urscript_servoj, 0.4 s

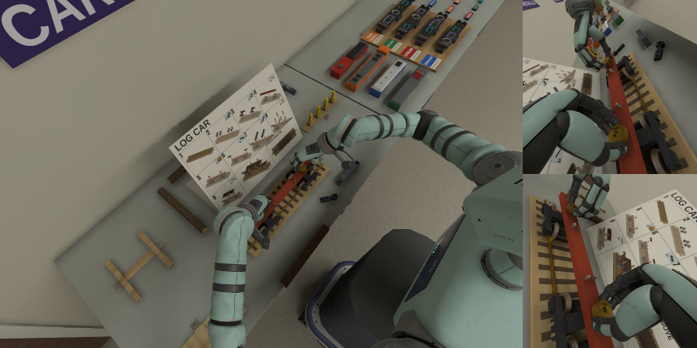R joints 50 47 -37 117 77 -85 47, 493 -98 936, 6 5 -100, 75 65 8, 17, tips 11 23 104, 20 53 105, 5 52 105. L joints 55 51 -40 104 106 -76 0, 493 101 935, 3 -8 -100, -29 95 -8, 17, tips 13 -24 104, 20 -54 105, 6 -53 104. Torso joints 235. Base. Camera 269 315 1711, 35 -35 -87, -76 -65 -4
servoj([0.8767, 0.8199, -0.6422, 2.0390, 1.3405, -1.4844, 0.8289]) # right
rq_move(201) # right
set_thumb([0.011, 0.023, 0.104]) # right
set_index([0.020, 0.053, 0.105]) # right
set_middle([0.005, 0.052, 0.105]) # right
servoj([0.9683, 0.8872, -0.6983, 1.8162, 1.8465, -1.3247, -0.0012]) # left
rq_move(202) # left
set_thumb([0.013, -0.024, 0.104]) # left
set_index([0.020, -0.054, 0.105]) # left
set_middle([0.006, -0.053, 0.104]) # left
set_torso([0.235])
set_base([0.000, 0.000, 0.0000])

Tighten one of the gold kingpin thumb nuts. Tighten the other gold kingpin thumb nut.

servoj([0.9581, 0.6332, -0.7681, 2.0955, 1.2046, -2.2234, 1.9826]) # right
rq_move(247) # right
set_thumb([0.014, 0.029, 0.103]) # right
set_index([0.020, 0.050, 0.104]) # right
set_middle([0.005, 0.050, 0.104]) # right
servoj([1.1793, 0.7162, -0.7948, 1.3629, 2.4952, -1.8983, -0.6961]) # left
rq_move(248) # left
set_thumb([0.014, -0.034, 0.101]) # left
set_index([0.019, -0.048, 0.104]) # left
set_middle([0.006, -0.050, 0.103]) # left
set_torso([0.234])
set_base([0.000, 0.000, 0.0003])
